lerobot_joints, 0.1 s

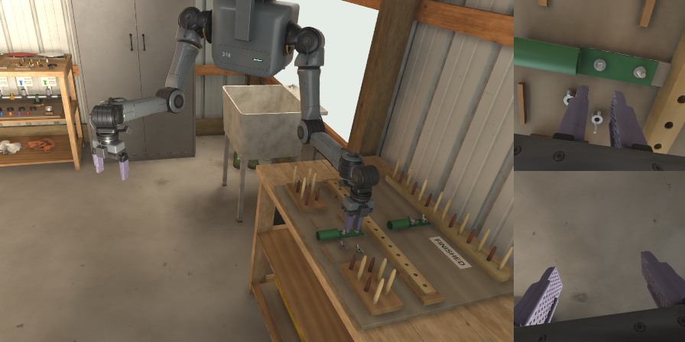R joints 33 -2 14 70 -38 -105 26, 595 -266 170, 0 0 -100, 0 100 0, 94. L joints 11 10 40 81 1 -96 -4, 397 564 77, 0 0 -100, -61 79 0, 28. Torso joints 607. Base. Camera 1488 537 870, -82 -26 -50, -34 94 9
{"right_j1.pos": 32.9, "right_j2.pos": -2.0, "right_j3.pos": 13.9, "right_j4.pos": 70.1, "right_j5.pos": -37.8, "right_j6.pos": -105.0, "right_j7.pos": 26.2, "right_grip.pos": 100, "left_j1.pos": 10.9, "left_j2.pos": 9.7, "left_j3.pos": 40.4, "left_j4.pos": 81.4, "left_j5.pos": 0.5, "left_j6.pos": -96.0, "left_j7.pos": -4.5, "left_grip.pos": 29, "t1.pos": 606.5, "forward.pos": 0.0, "left.pos": 0.0, "turn_left.pos": 0.0}

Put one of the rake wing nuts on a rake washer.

{"right_j1.pos": 32.9, "right_j2.pos": -2.0, "right_j3.pos": 13.9, "right_j4.pos": 70.2, "right_j5.pos": -37.8, "right_j6.pos": -105.0, "right_j7.pos": 26.1, "right_grip.pos": 100, "left_j1.pos": 16.6, "left_j2.pos": 14.6, "left_j3.pos": 39.7, "left_j4.pos": 71.4, "left_j5.pos": 0.2, "left_j6.pos": -93.3, "left_j7.pos": -4.6, "left_grip.pos": 29, "t1.pos": 606.5, "forward.pos": -0.2, "left.pos": 0.2, "turn_left.pos": 0.0}
